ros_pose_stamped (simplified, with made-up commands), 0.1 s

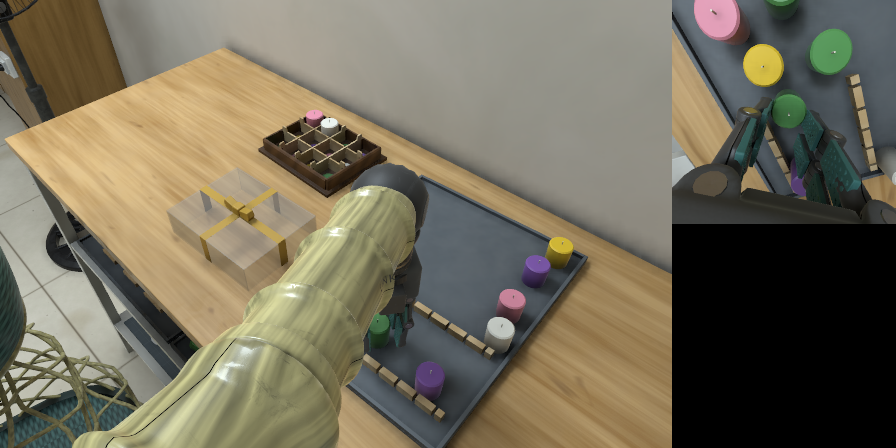R 593 -454 60, -1 0 -100, 89 -45 -1, 36. Base. Camera 307 -778 675, 40 60 -69, 81 -58 -3
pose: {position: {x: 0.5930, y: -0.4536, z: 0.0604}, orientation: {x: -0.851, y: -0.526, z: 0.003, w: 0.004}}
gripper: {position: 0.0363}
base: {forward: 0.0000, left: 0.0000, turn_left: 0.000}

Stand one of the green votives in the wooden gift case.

pose: {position: {x: 0.5933, y: -0.4543, z: 0.0718}, orientation: {x: -0.851, y: -0.526, z: 0.003, w: 0.003}}
gripper: {position: 0.0000}
base: {forward: 0.0002, left: 0.0001, turn_left: 0.000}
